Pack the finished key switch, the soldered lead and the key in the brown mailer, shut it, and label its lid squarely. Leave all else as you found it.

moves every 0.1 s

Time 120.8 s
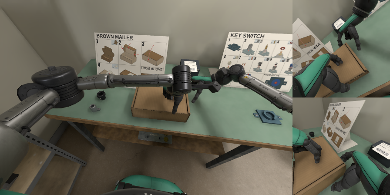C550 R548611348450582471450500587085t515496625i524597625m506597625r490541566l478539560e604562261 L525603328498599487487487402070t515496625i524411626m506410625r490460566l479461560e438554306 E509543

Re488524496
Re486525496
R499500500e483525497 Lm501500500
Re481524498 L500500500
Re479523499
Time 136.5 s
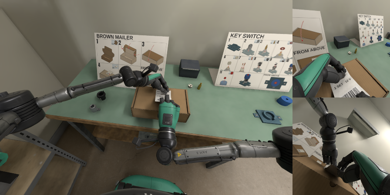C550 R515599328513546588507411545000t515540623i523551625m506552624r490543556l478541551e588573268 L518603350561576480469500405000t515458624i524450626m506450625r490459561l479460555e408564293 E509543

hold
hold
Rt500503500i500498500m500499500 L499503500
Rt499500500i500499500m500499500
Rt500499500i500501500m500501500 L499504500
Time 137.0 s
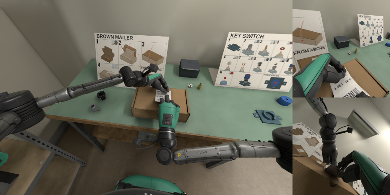C550 R515599328513546588507411545000t515539624i524551625m506552624r490543556l478541551e588573268 L518603350561576481469501405000t515458624i524450626m506450625r490459561l479460555e408564294 E509543

Rt500498500i500502500m500502500
Rt500498500i500503500m500503500
Rt500497500i500504500m500504500
Rt500496500 L499505500
Lt501497499i500502499
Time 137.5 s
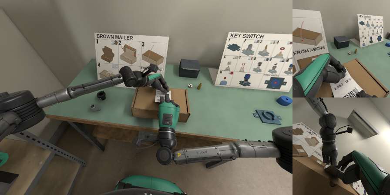C550 R515599328513546588507411545006t515535623i524556625m506556624r490543556l478541551e588573268 L518604350562576481469501405000t515458624i524450626m506451624r490459561l479460555e408564294 E509543

Rt500497500 Lm500501500
L499504500
Rt500499499 Li499502499
Rt500500499
Rt500501499 Lm499500500
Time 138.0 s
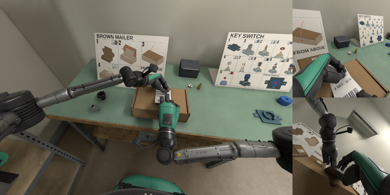C550 R515599328513546588507411545009t515532623i524556625m506557624r490543556l478541551e588573268 L518604350562576481469501405000t515459624i524450625m506451624r490459561l479460555e408564293 E509543

hold
Rt500502500
Re502507494
R499500500t500502500e504518481
Re505526471
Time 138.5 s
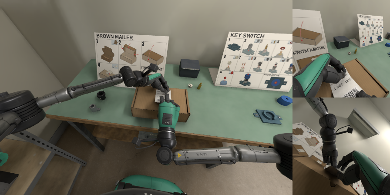C550 R515599328513546588507411545007t514534623i524556625m506557624r490543556l478541551e589576265 L518603350562576481469501405000t515459624i524450625m505450624r490459561l479460555e408564293 E509543

Re503527467
Re501527466
Re498525465 L498505500t500496499m501501500
Re495524464
Rt501501501e492523463
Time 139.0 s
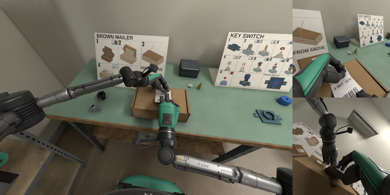C550 R515599328513546588507411545006t515535623i524556625m506557624r490543556l478541551e588589248 L518604350562576481469501405000t515458624i524450625m506450624r490459561l479460555e408564293 E509543

R499500499e489522463
Re486520463
R499500500t501500500e483519463 Lt501497498
Re480517463
Re477516462
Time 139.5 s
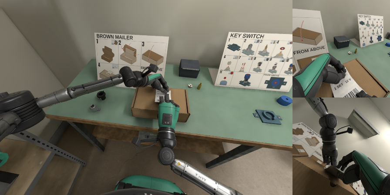C550 R515599328513546588507411545006t514535624i524556625m506557624r490543556l478541551e580600229 L518604350562576481469501405000t515459624i524450625m507451624r490459561l479460555e408564293 E509543

Re474513462
Re471511463
Re469508466
Rt501499499e478504477 L499505500
hold
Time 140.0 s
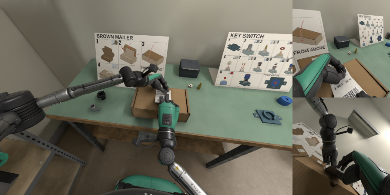C550 R515599328513545588507411545007t515534623i524556625m506557624r490543556l478541551e567605212 L518604350562576481469501405000t515459623i524450625m507451624r490459561l479460555e408564294 E509543

hold
hold
Rt501501500
R500500499
R499501496i500501500m500501500
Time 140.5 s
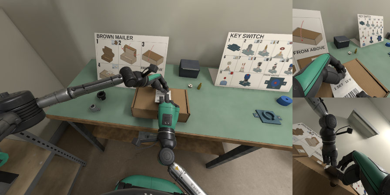C550 R515599327513545588507411545007t515534623i524556625m506557624r490543556l478541551e566604212 L518604350562576481469501405000t515459623i524450625m507451624r490459561l479460555e408564294 E509543

R499502493t500500501i500504500m500503501r500500503l501498503 Lm499500501
R499502491t500499501m500504501r500500504l501498505
R499501490i500504500r500497507l500499504
R499498488t500499501i500502501r500498505l500500502
R503494490498499502500t500499501r500499502l500500502
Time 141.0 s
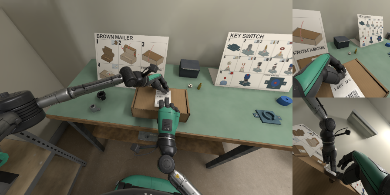C550 R515599322513545588507411545013t515533624i524561625m506561625r490541563l478540555e568604209 L518604350562576481469501405000t515459623i524450625m506451624r490459561l479460555e408564294 E509543

R515490498493496507500m501501500r500500502
R528487510489494512500r500500502 L499505499m500501500
R536488520486492516500l501500502e515495495
R540490527485491518500r500500502e523494507 L499505500
R543490527485490519500e544486519
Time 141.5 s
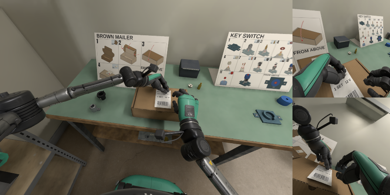C550 R530594329488563577520426564014t515532625i524561626m507562625r490541566l479539558e576601206 L518603350562576481469501405000t515459623i524450625m506451624r490459561l479460555e408564294 E509543

R547488524485489519500l500500502e563472527
R550487516484489520500l500500501e572456520 Lm500501500
R551486503484490521500e573440506 Lt501496499
R545486493485491519500e563432494
R534489488488493515500e546438490
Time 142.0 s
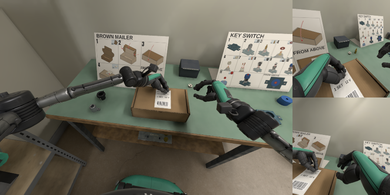C550 R552588331454570554527453584014t515532625i524561626m507562625r490541566l479539559e609578212 L518604350562576481469501405000t515459624i524450625m506451624r490459561l479460555e408564294 E509543

R521492490492495510500
hold
R502499499
hold
R500500500500500500500
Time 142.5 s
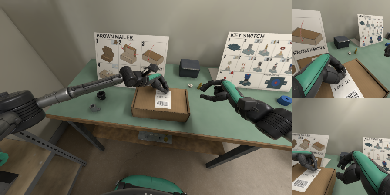C550 R555586329447569549527459587014t515532625i524561626m507562625r490541566l479539559e616565210 L518603350562576481469501405000t515459624i524450625m506451624r490459561l479460555e408564293 E509543

hold
L499502499
L501497498
L505495496
R500500500 L512495493
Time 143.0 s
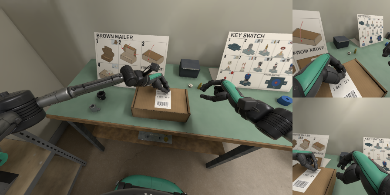C550 R555586329447569549527459587014t515532625i524561626m507562625r490541566l479539559e616565210 L519602348561577480469500405000t515459624i524450625m506450625r490459561l479460555e408564293 E509543

L513500492
L509506494
L504509498
hold
L499502498
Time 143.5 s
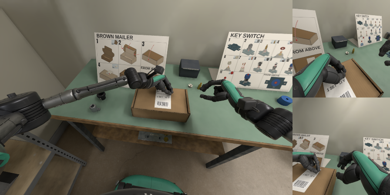C550 R555586329447569549527459587014t515532625i524561626m507562625r490541566l479539559e616565210 L523604347561577481469501405000t516459624i524450625m506451624r490459561l479460555e411566294 E509543

L499497495
L498494487
L497495475
L496501471e487502491
L497507480
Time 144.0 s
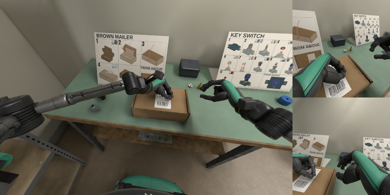C550 R555586329447569549527459587014t515532625i524561626m507562625r490541566l479539559e616565210 L521603337561577481469500405000t516459624i524450625m506450625r490459561l479460555e407566291 E509543

L499509491
hold
L499502498
L499497495
L498494487
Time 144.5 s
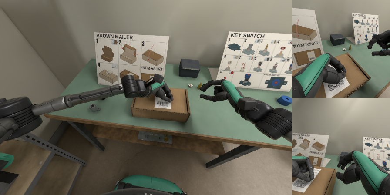C550 R555586329447569549527459587014t515532625i524561626m507562625r490541566l479539559e616565210 L521603335561577480469500405000t516459624i524450625m506450625r490459561l479460555e405567290 E509543

L497494476
L496500472
L497507480
L499509491
hold
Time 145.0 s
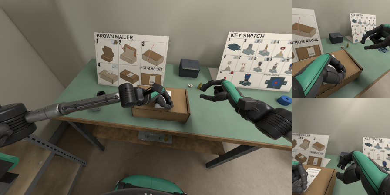C550 R555586329447569549527459587014t515532625i524561626m507562625r490541566l479539559e616565210 L520604326561577481469501405000t516459624i524450625m506451624r490459561l479460555e402569286 E509543

L499501499499500500500
L496496500
L488493501
L475494504
L471500504
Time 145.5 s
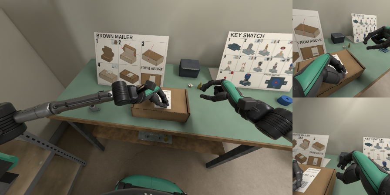C550 R555586329447569549527459587014t515532625i524561626m507562625r490541566l479539559e616565210 L513602327561577480470500405000t516459624i524450625m506450625r490459561l479460555e397566285 E509543

L480507503e485490492
L492509501
L498506501
L499501502
L499496504
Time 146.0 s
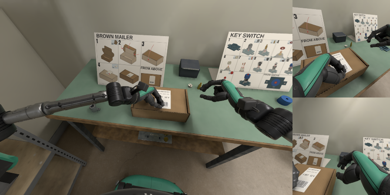C550 R555586329447569549527459587014t515532625i524561626m507562625r490541566l479539559e616565210 L509604328561577480469500405000t516459624i524450625m506451624r490459561l479460555e393564283 E509543

L501493512
L504494525
L505499528
L503506520
L501509508
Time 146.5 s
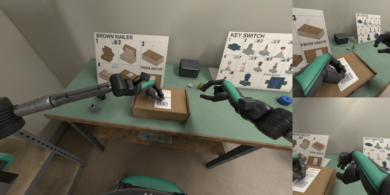C550 R555586329447569549527459587014t515532625i524561626m507562625r490541566l479539559e616565210 L511604337561576480469500405000t516459624i524450625m506451624r490459561l479460555e397563286 E509543

L500506502
L499502501
L499497504
L501494513
L503494526
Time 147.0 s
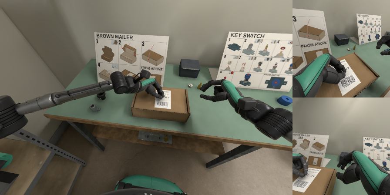C550 R555586329447569549527459587014t515532625i524561626m507562625r490541566l479539559e616565210 L511602341561576480469500405000t516459624i524450625m506451624r490459561l479460555e399563287 E509543

L504499528
L503506519
L502509507
L500506502
hold
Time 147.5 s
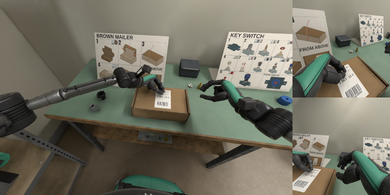C550 R555586329447569549527459587014t515532625i524561626m507562625r490541566l479539559e616565210 L513604348562576480469500405000t516459624i524450625m506452623r490459561l479460555e403563291 E509543

hold
hold
L499504500
Le503514494
Lm500498501e506526488
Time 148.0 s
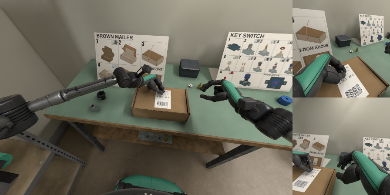C550 R555586329447569549527459587014t515532625i524561626m507562625r490541566l479539559e616565210 L513604348562576480469500405000t516459624i524450625m506453623r490459561l479460555e403565290 E509543

L499503500e509531484
L499503501t501497499e512531484
Le514532483
L499503501e517532482
L498502501e520531481
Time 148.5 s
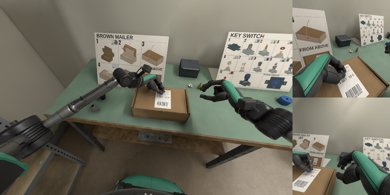C550 R555586329447569549527459587014t515532625i524561626m507562625r490541566l479539559e616565210 L513604348561576480469500405000t516459624i524450625m506452623r490459561l479460555e410580283 E509543

Le523530480
L499502501501499500500e526529480
L498502501m500499501e522522484
Le512511491
hold
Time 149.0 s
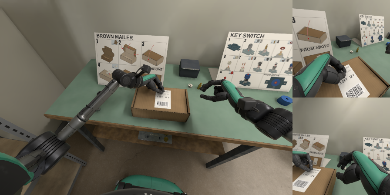C550 R555586329447569549527459587014t515532625i524561626m507562625r490541566l479539559e616565210 L512604348561576480469500405000t516459624i524450625m506452623r490459561l479460555e420592275 E509543

hold
hold
Rt500496500i500504500m500504500 L494490500500499500500t501498499i500501500m500498501
Rt500490500i500510500m500509500 L485479499501498500500t500506500i501493501m501490502r500500502l500500502
Rt500487500i500512500m500512501 L467476496503494498500t500517501i501483501m501480502r500502503
L450482491506490497500t500522501i501480501m500479501r500502504
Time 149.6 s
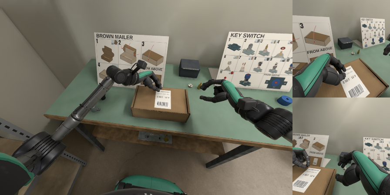C550 R555587329447569549527459587030t515524625i524570626m507570625r490541566l479539559e616565210 L506598347563576484473502404007t516465624i524443626m507442625r491459562l478460556e415591272 E509543

Rm500505500 L439485487508487496500i500483499m500483500l500500502
L438485486510485495500i499490499
L442486486510485495500r500499501
L448486487509486496500t499500500m500499500l501501502
L458488490507489498500
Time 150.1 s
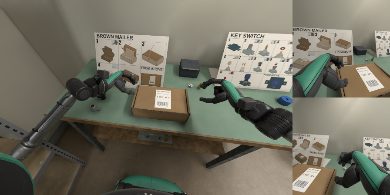C550 R555586329447569549527459587040t515519625i524574626m507575625r490541566l479539559e616565210 L478590342569572512497519402041t516481624i524426625m506425625r491460565l478460559e395588248 E509543

L470491494505492499500
L484496497503496499500
L494499499
hold
hold
